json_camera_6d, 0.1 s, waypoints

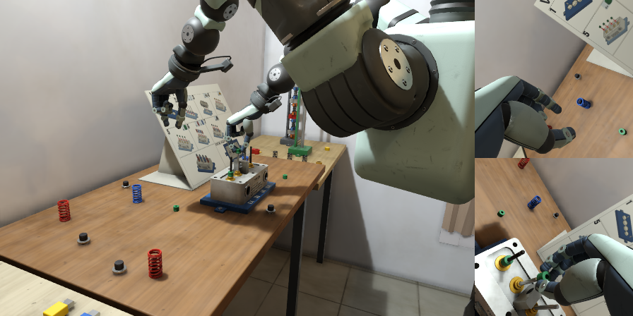R 3 -26 867, -3 96 28, -97 -9 21, 8, tips 13 28 104, 20 49 105, 5 48 105, -8 35 51. L -143 -78 747, -2 96 27, 81 17 -56, 13, tips 12 -21 104, 13 -57 106, 5 -36 62, -8 -33 55. Base. Camera 350, 3 -96 -27
{"right": {"position": [0.003, -0.026, 0.867], "rotation": [-0.223, 0.272, -0.936, -0.975, -0.087, 0.207], "gripper": 0.008, "thumb": [0.013, 0.028, 0.104], "index": [0.020, 0.049, 0.105], "middle": [0.005, 0.048, 0.105], "ring": [-0.008, 0.035, 0.051]}, "left": {"position": [-0.143, -0.078, 0.747], "rotation": [0.585, -0.210, 0.783, 0.811, 0.175, -0.559], "gripper": 0.013, "thumb": [0.012, -0.021, 0.104], "index": [0.013, -0.057, 0.106], "middle": [0.005, -0.036, 0.062], "ring": [-0.008, -0.033, 0.055]}, "base": [0.000, 0.000, 0.000]}

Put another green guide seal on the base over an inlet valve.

{"right": {"position": [0.002, 0.008, 0.877], "rotation": [-0.232, 0.267, -0.935, -0.972, -0.084, 0.217], "gripper": 0.000, "thumb": [0.013, 0.032, 0.103], "index": [0.020, 0.047, 0.104], "middle": [0.005, 0.048, 0.105], "ring": [-0.008, 0.034, 0.051]}, "left": {"position": [-0.143, -0.078, 0.747], "rotation": [0.585, -0.209, 0.784, 0.811, 0.175, -0.559], "gripper": 0.013, "thumb": [0.013, -0.021, 0.104], "index": [0.013, -0.057, 0.106], "middle": [0.005, -0.036, 0.062], "ring": [-0.008, -0.034, 0.055]}, "base": [0.000, 0.000, 0.001]}
